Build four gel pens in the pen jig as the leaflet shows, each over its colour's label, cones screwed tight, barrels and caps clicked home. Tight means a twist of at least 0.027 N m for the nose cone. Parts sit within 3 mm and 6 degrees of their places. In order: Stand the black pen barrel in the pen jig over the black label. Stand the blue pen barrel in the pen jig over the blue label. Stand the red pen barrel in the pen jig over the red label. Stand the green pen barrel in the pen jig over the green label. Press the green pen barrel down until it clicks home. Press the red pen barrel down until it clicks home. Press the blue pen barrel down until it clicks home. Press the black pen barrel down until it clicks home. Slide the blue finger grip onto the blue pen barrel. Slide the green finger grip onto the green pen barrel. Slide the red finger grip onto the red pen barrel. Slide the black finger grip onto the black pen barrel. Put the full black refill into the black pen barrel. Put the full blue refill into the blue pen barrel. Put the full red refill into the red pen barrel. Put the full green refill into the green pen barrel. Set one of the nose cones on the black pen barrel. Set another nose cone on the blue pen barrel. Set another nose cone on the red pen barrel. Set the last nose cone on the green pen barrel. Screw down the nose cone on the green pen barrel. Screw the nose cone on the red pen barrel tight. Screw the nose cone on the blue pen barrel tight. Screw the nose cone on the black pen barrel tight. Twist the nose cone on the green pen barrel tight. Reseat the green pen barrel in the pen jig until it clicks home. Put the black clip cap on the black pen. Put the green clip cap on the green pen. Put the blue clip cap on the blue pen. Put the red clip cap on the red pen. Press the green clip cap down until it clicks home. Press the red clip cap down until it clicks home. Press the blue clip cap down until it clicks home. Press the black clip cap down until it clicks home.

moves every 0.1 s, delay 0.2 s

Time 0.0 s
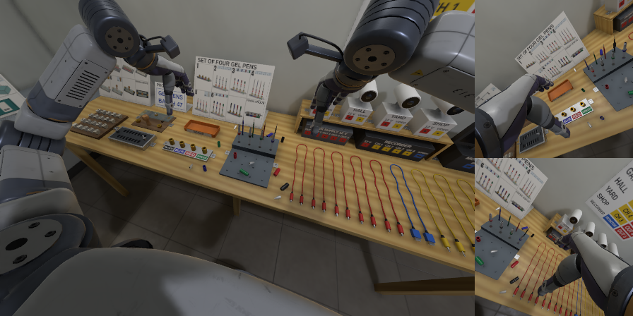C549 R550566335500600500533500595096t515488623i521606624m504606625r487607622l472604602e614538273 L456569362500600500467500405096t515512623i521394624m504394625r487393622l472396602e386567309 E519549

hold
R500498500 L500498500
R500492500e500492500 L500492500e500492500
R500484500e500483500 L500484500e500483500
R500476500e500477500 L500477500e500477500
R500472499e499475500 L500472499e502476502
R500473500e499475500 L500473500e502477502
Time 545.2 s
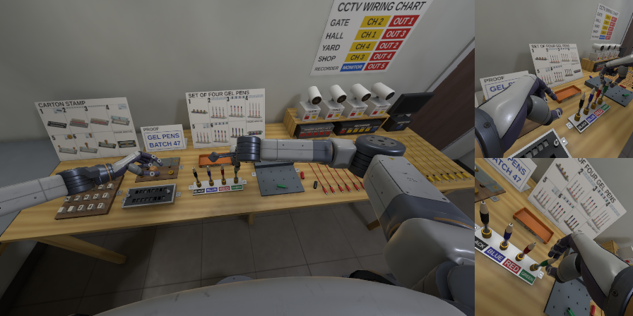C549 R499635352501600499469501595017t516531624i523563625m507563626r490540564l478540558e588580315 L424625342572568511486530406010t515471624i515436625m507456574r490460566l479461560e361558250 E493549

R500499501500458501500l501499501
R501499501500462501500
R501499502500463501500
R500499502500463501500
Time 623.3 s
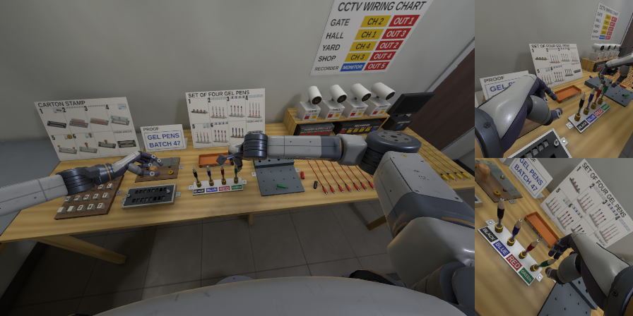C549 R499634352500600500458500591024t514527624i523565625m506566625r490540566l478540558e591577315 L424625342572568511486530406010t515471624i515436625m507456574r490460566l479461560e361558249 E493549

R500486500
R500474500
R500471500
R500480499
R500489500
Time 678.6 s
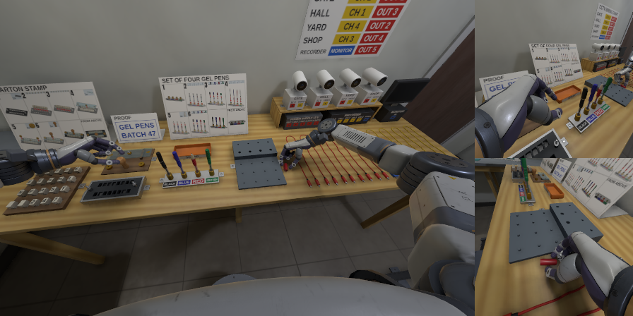C549 R556645362476586456412500548010t516528625i515563626m507543574r490540566l478539560e611580300 L398605339572568511486530406010t515471624i515436625m507456574r490460566l479461560e358556235 E493549

Rt499507499i501494500
Rt499502499i501497499
Rt499503499i500496498m500500499r500501499l500500499
Rm500500498r500501498l501501498
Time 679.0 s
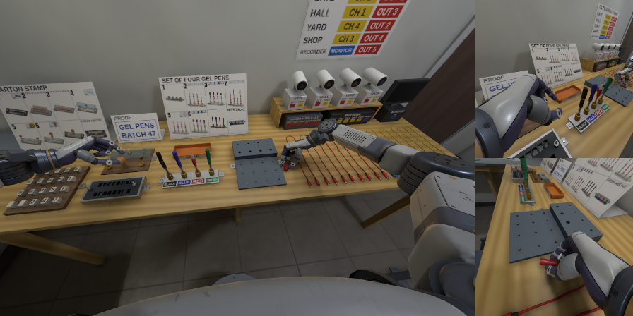C549 R556645362476586456413500548005t516532625i516559626m507543574r490540566l478539560e612580300 L398605339572568511486530406010t515471624i515436625m507456574r490460566l479461560e358556235 E493549

R500502500i500497499m500500497r500500497
Rr500500498l500500498
hold
hold
R497485499501500500500e506490498
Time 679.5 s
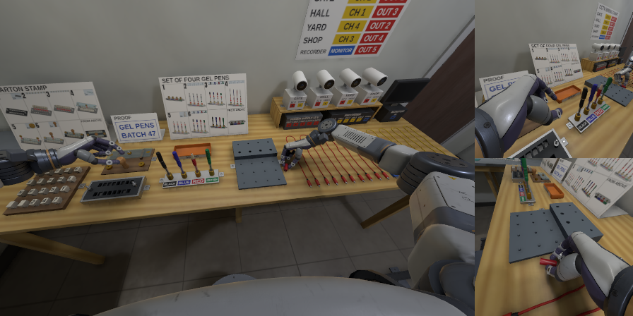C549 R556645362476586456412500548005t516531625i516559625m507544571r490540563l478539557e611580300 L398605339572568511486530406010t515471624i515436625m507456574r490460566l479461560e358556235 E493549

R491469498504499500500e511482495
R477459495509499500500e515481491
R463462492514498500500e513484491
R455463490517497500500e510485494
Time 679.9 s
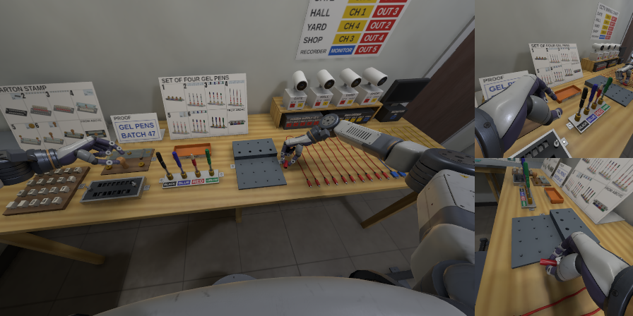C549 R553638361476588459412498548005t515532624i516559625m507544571r490540563l478539557e614577298 L398606339572568511486530406010t515471624i515436625m507456574r490460566l479461560e358556234 E493549

R453464491517497500500e506485497
R453465490517497500500e502486501
R453465490517496500500e498486505
R453465490518496500500t501503499m500500499r500500499e495485508
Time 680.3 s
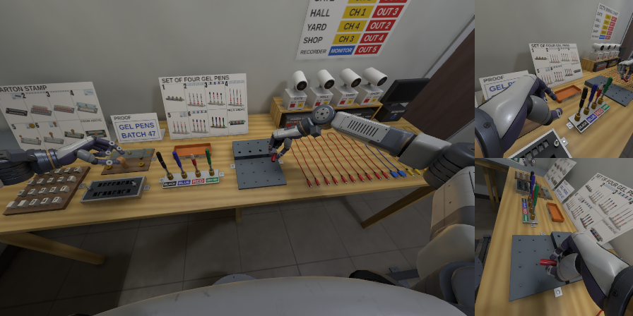C549 R533621358478596482410487542005t515532624i516559625m507544571r490541563l478539557e618569296 L398606339572568511486530406010t515471624i515436625m507456574r490460566l479461560e358556235 E493549

R454465491518497499500
R454466491517497499500
R453467490517497499500
R452469490517497498500
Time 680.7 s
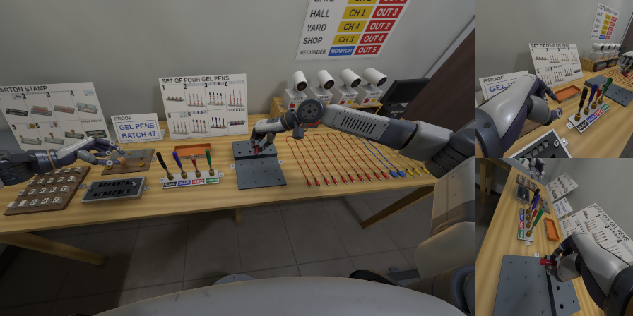C549 R517609355480598503408480534004t516532624i516559625m507544570r490540562l478539557e616564299 L398606339572568511486530406010t515471624i515436625m507456574r490460566l479461560e358556235 E493549

R451472490518496498500
R457481491518496497500e475488520
R464490492519497497500e477493517
R468496492520497496500e477500516
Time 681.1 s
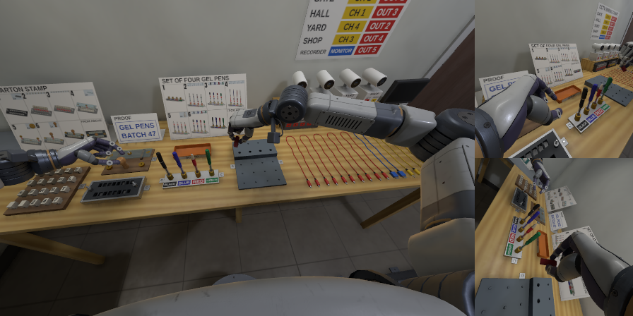C549 R495596352482594528406476523004t516532624i516559625m507544570r490540562l478539557e605557309 L398606339572568511486530406010t515471624i515436625m507456574r490460566l479461560e358556235 E493549

R469499492520496496500e476504516
R468500493520497496500
R467501493520497496500
R467502493520497495500
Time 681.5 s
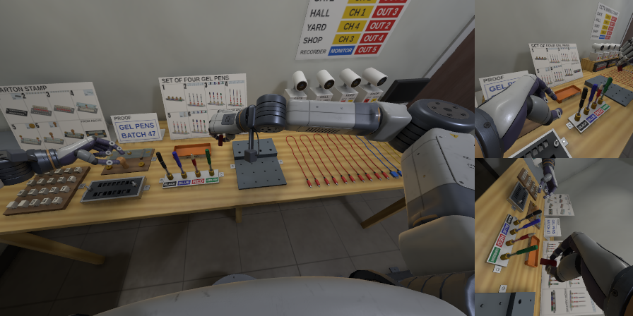C549 R482594350486584552403477512004t516532624i516559625m507544570r490540562l478539557e595557316 L398606339572568511486530406010t515471624i515436625m507456574r490460566l479461560e358556235 E493549

R468502493519497495500
R467502492520498495500
R468502493520498495500
R469505494519498494500e460508509
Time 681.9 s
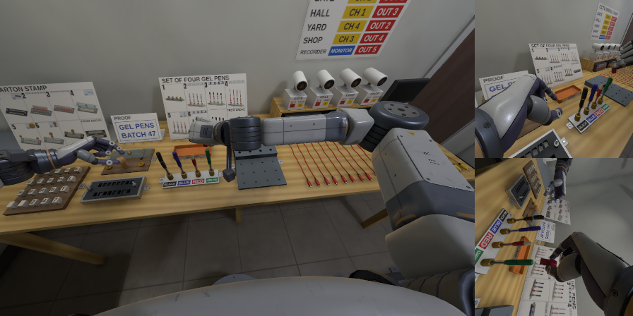C549 R471595348488570570402481503004t516532624i516559625m507544570r490540562l478539557e584561320 L398606339572568511486530406010t515471624i515436625m507456574r490460566l479461560e358556235 E493549

R472508495517499494500e463506507
R482515496511499497500e476510503
R492519498
R499514500
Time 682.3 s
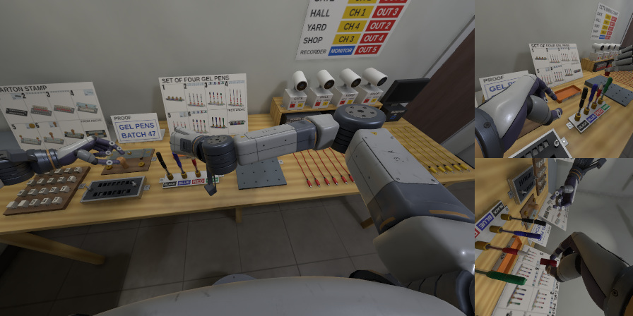C549 R458597346492551586401489497004t516532624i516559625m507544570r490540562l478539557e567566324 L398606339572568511486530406010t515471624i515436625m507456574r490460566l479461560e358556235 E493549

R500505500500500500500
hold
R500500500
hold
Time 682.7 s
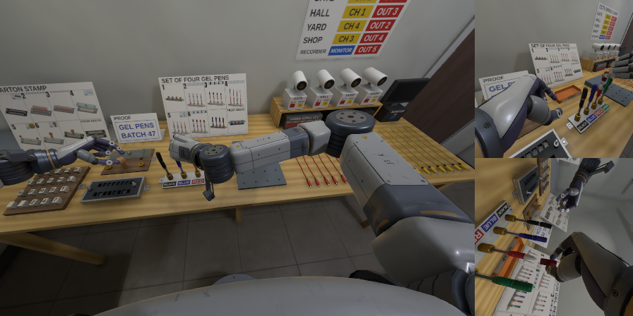C549 R458601346491550586401489497004t516532624i516559625m507544570r490540562l478539557e566568324 L398606339572568511486530406010t515471624i515436625m507456574r490460566l479461560e358556235 E493549

hold
hold
R500502499499500502500t501504499i501496499l501501499
R500505498498500503500m500500499r500501499
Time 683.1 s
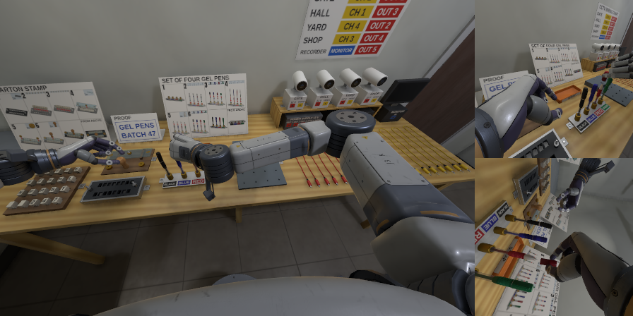C549 R458601346491550586401489497004t516532624i516559625m507544570r490540562l478539557e566568324 L398606339572568511486530406010t515471624i515436625m507456574r490460566l479461560e358556235 E493549

R500511499499500503500
R500514500t500504499i500496499m500500498l500500499
R500517500
R500515500
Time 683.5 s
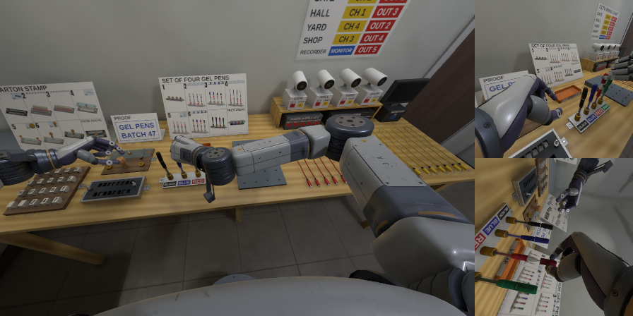C549 R458604346490551585401485497004t517532624i516558625m507544569r490541562l479540555e567573323 L398606339572568511486530406010t515471624i515436625m507456574r490460566l479461560e358556235 E493549

R500513500
R500510500
R500506500
hold
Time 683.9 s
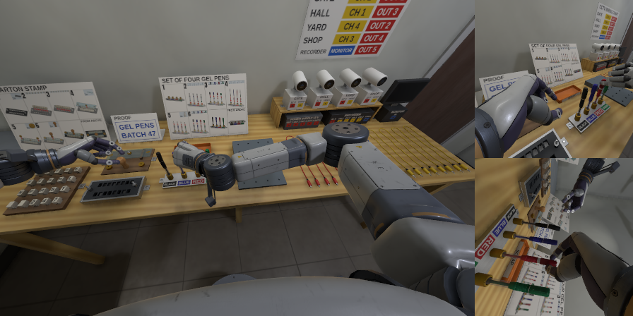C549 R458610346490551585401485497004t517532624i516558625m507544568r490541561l479540555e567577322 L398606339572568511486530406010t515471624i515436625m507456574r490460566l479461560e358556235 E493549

hold
hold
hold
Rt500502500i500498500
Rt501500500i500499500
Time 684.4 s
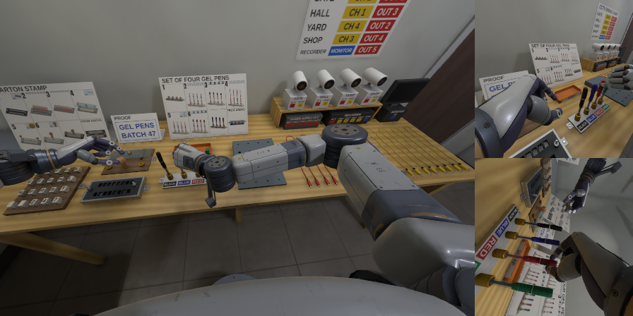C549 R458610346490551585401485497004t517532624i516558625m507544568r490541561l479540555e567577322 L398606339572568511486530406010t515471624i515436625m507456574r490460566l479461560e358556235 E493549

Rt500498500i500502500
Rt500496500i500504500
Rt499494500i499508500m500500502r500500501l500500501
Rt499497500m500499503r500500502l500500502
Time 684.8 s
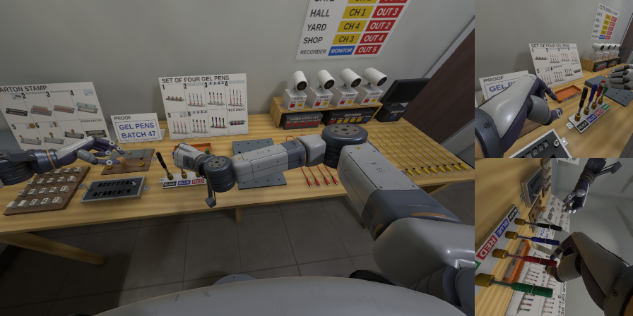C549 R458610346490551585401485497006t517530624i516560626m507544568r490541561l479540555e567577322 L398606339572568511486530406010t515471624i515436625m507456574r490460566l479461560e358556235 E493549

Rm500499503
Rm500500502r500500502l500500502
Rm499500502r500500502
Rt499500500m499500502l500500502
Rm500500502r500499501
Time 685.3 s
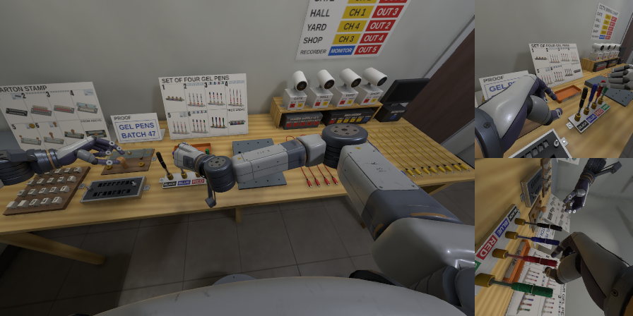C549 R458610346490551585401485497014t516527624i515567626m507543572r490541564l478540558e567577322 L398606339572568511486530406010t515471624i515436625m507456574r490460566l479461560e358556235 E493549

Rr500499501
Rl501499501
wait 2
R501486496
R501473493e499481504
R501471492e498479504
R500479494
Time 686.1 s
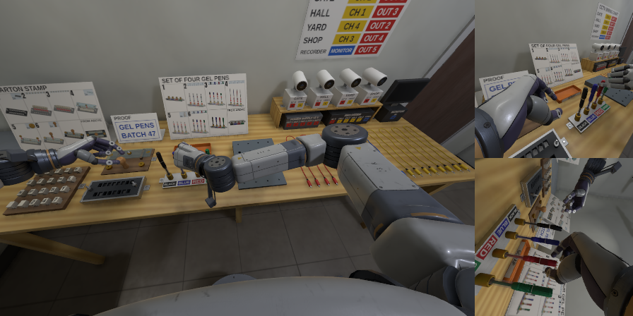C549 R458609345490551585401485497014t515526624i515567626m507543574r490540566l479539560e567576322 L398606339572568511486530406010t515471624i515436625m507456574r490460566l479461560e358556235 E493549

R500489497
hold
hold
hold
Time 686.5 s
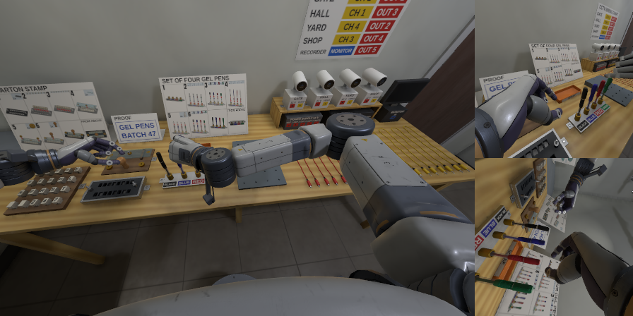C549 R458600343489551586401485497014t515526624i515567626m507543574r490540566l479539560e567570324 L398606339572568511486530406010t515471624i515436625m507456574r490460566l479461560e358556235 E493549

hold
Rt515506500i500507501m499502504r500500501
Rt539523492i501537497m498511532r499500517l500499504
Rt548542477i504559484m496554551r496527548l496507529
Rt534555462i510559473m497598527r493579545l487542544
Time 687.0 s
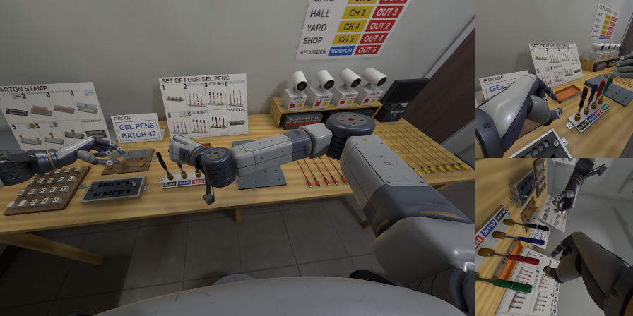C549 R458600343490551585401485497014t525530625i515573627m506544578r490540567l479539560e567570324 L398606339572568511486530406010t515471624i515436625m507456574r490460566l479461560e358556235 E493549

Rt501556458i509534479m500594491r494597513l478575523
Rt488537470i507514489r496572482l484568498
Rt490514489i503506494m502511492r500521489l495533488
Rt498500501i498493507m500492507r500502498l499510492
